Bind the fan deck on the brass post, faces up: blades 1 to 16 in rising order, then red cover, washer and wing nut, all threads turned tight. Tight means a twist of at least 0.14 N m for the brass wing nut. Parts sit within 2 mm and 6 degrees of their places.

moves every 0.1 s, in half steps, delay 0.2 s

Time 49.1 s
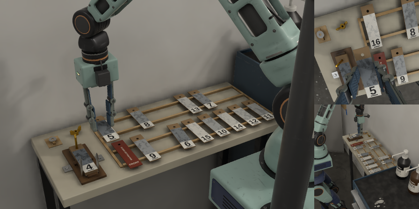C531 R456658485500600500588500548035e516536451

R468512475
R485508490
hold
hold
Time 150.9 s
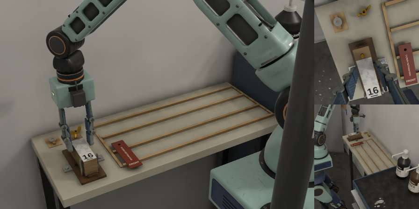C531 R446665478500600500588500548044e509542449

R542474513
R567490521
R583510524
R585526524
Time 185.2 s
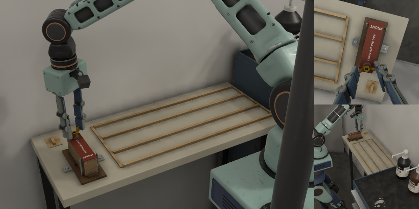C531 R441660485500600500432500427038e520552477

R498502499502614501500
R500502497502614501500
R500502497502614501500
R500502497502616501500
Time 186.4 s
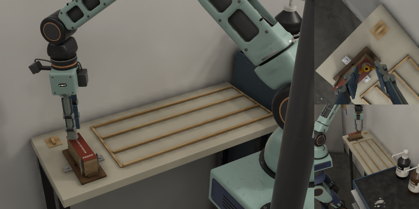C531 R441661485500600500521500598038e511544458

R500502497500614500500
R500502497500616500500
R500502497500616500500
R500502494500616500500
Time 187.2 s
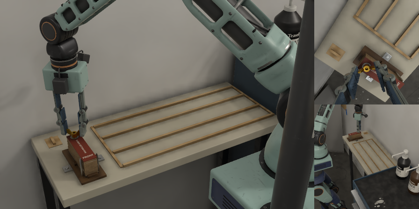C531 R441661485500600500589500454038e504544445

R500502494500616500500
R500502494500616500500
R501502496500614500500
R501502496500604500500
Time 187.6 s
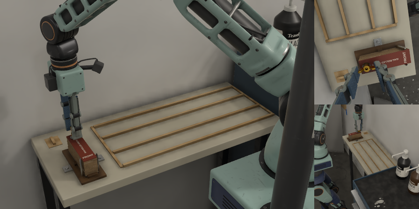C531 R441661485500600500532500405038e501546438

R502504494498588499500
R501502493498556499500
R501502493498522499500
hold
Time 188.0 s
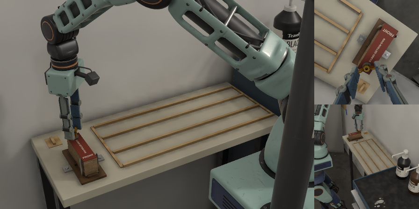C531 R441661485499600501469501405038e498548433

hold
R500500500500500500500
hold
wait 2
R501500498500498500510
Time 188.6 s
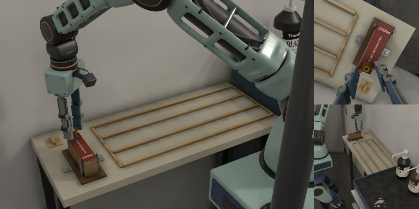C531 R441661485500600501466501406038e498548433

hold
hold
hold
R500500500498490499500
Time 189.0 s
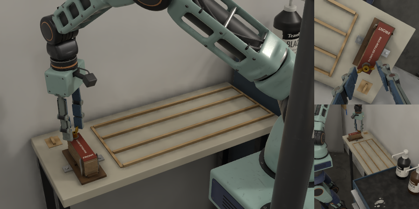C531 R441661485500600501467501406048e498548433

R500500497497456497500
R500502497498422499500
R500500500499400502500
R500500500499390502500
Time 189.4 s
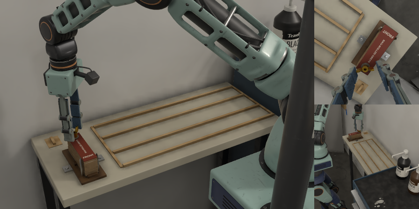C531 R441661485500600500498500400048e499547435

R502500501498386499500
R502500501498386499500
R500500500500386500500
R500500500500388500500
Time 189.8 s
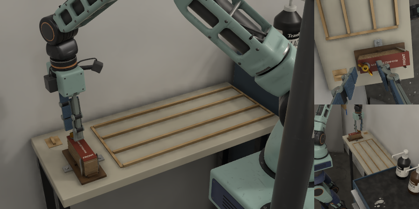C531 R441661485500600500573500432048e503545442

R500500500498386499500
R500500503498386499500
R500498503499386502500
R500498500499388502500
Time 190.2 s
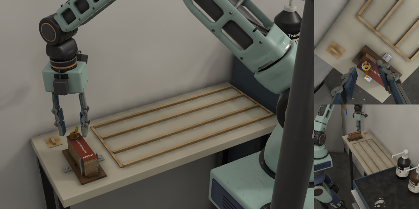C531 R441661485501600500599499511048e506544448

R500500500498388499500
R500502500498388499500
R500500500500386500500
R502500501500386500500
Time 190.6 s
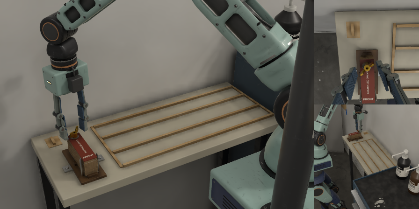C531 R441661484500600500557500582048e509544455

R500500500498386499500
R499500502498384499500
R500500500500386500500
R502500501500388500500
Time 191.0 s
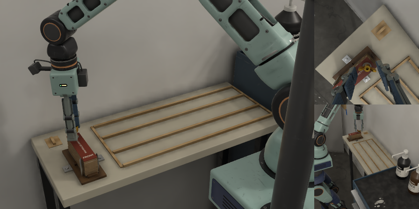C531 R441661485500600500464500593048e513545462

R502500501498388499500
R500500500498386499500
R500502500500388500500
R500502500500386500500
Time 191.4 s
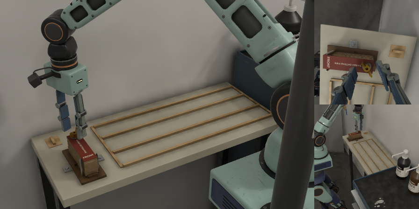C531 R441661484500600500406500534048e516547468

R500500500498386499500
R500500500498386499500
R500500503500386500500
R502500501500388500500
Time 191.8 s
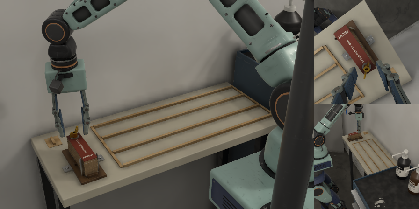C531 R441661484500600500408500461048e519550475

R500500500498396499500
R500500500498414499500
R500500500500450500500
R500500500
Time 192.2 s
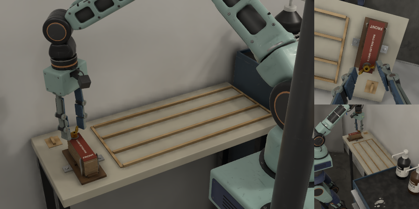C531 R441660485500600500461500408048e521554480

R500500500500498500500
hold
hold
R500500500500500500480
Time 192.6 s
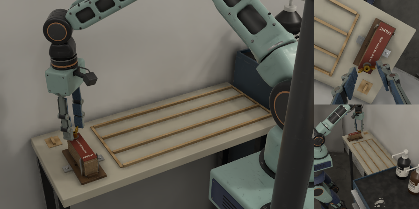C531 R441660485500600500468500405048e521554481

hold
hold
hold
hold
hold
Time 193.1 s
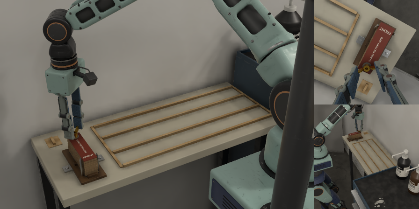C531 R441660485500600500469500405038e521554481

R500502500500508500500
R500502500500540500500
R498502499500572500500
R500502497502596501500
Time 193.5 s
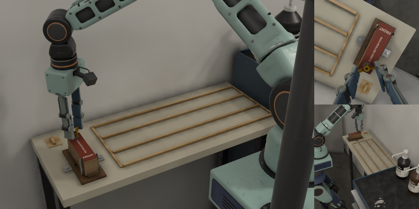C531 R441660485500600500463500407038e521554480

R500502497502608501500
R500502497502614501500
R498502499500616500500
R498502499502616501500
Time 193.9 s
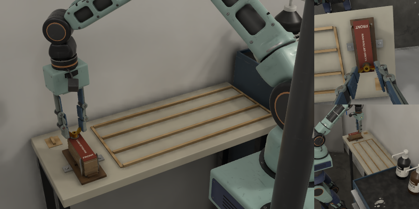C531 R441660485500600500406500466038e518550474

R500502497502616501500
R500502497502616501500
R500502497500614500500
R500502497502614501500
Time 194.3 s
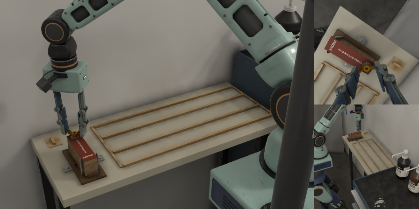C531 R441661485500600500409500541038e515546467

R500502497502616501500
R500502497502616501500
R500502497500614500500
R500502497500616500500
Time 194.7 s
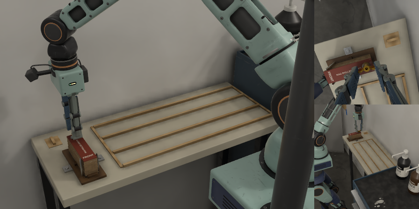C531 R441661485500600500473500596038e512545460

R500502497500616500500
R500502497500616500500
R500502497500614500500
R498502496500614500500
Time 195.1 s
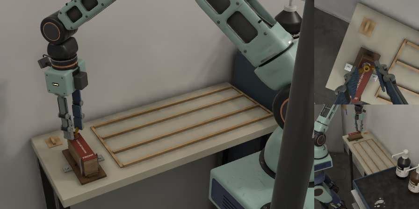C531 R441661485500600500556500583038e509544454

R498504496500614500500
R498504496500616500500
R500504494500616500500
R500504494500616500500
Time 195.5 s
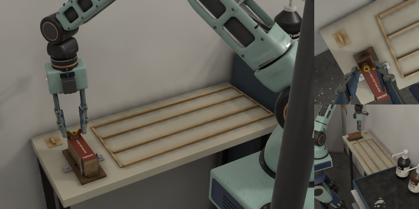C531 R441661485500600500599500511038e505544448

R500504494500616500500
R500504494501614498500
R500504494501614498500
R500504494500614500500
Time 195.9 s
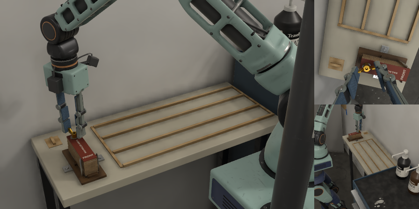C531 R441661485500600500564500423038e502545441

R501504496500614500500
R502504494500602500500
R501504493498580499500
R501504493498544499500
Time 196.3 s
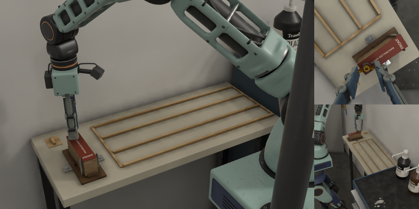C531 R441661485500600501495501400038e499547434

hold
hold
R500500500500500500500
hold
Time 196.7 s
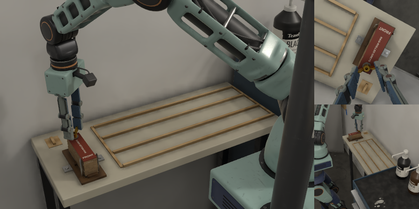C531 R441661485500600501467501406038e498548433

hold
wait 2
R500500500500500500510
hold
hold
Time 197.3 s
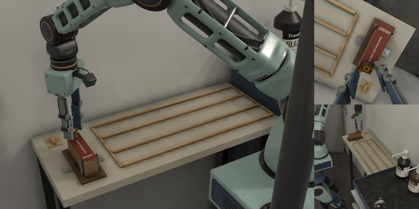C531 R441661485500600501466501406042e498548433

hold
R501500498498480499500
R501502496497444500500
R501502496497414500500
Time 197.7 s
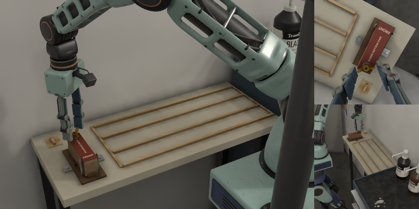C531 R441661485500600501472501404048e498548433

R501500498498398499500
R500500500500390500500
R499500502500386500500
R500500503500386500500
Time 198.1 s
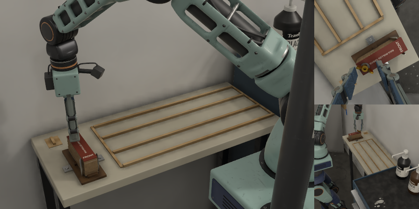C531 R441661484500600500553500415048e501546439

R500500500498388499500
R500500500498386499500
R500500500499384502500
R502500501499386502500
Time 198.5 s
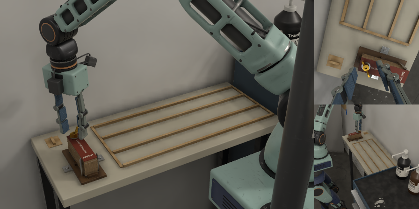C531 R441661484500600500599500485048e504544445

R502500501498388499500
R500500500498388499500
R499500502500386500500
R500498503500386500500
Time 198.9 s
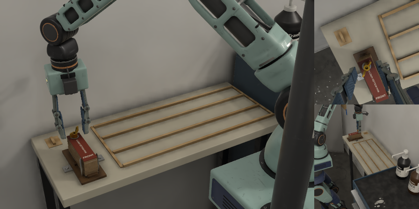C531 R441661484500600500583500556048e508544452

R500500500498388499500
R500502500498388499500
R500500500500386500500
R502500501500386500500
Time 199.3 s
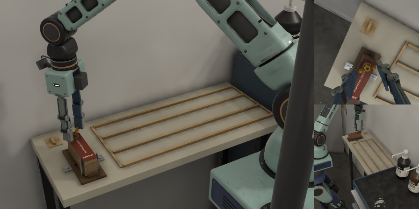C531 R441661485500600500501500600048e511544459

R502500501498388499500
R500502500498388499500
R500500500500388500500
R500500500500388500500
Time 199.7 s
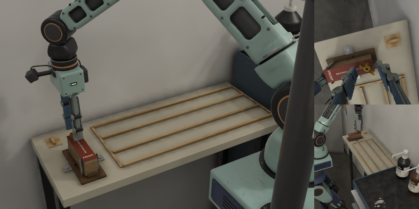C531 R441661485500600500432500573048e514546465

R500500500498386499500
R500500500498386499500
R499500502500388500500
R502500501500388500500
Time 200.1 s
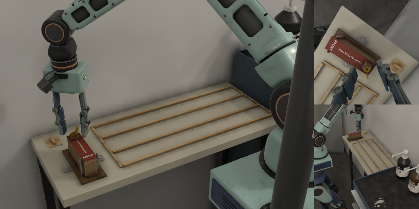C531 R441661484500600500400500496048e517549472

R502500501498386499500
R500500500498390499500
R500502500500398500500
R500502500500422500500
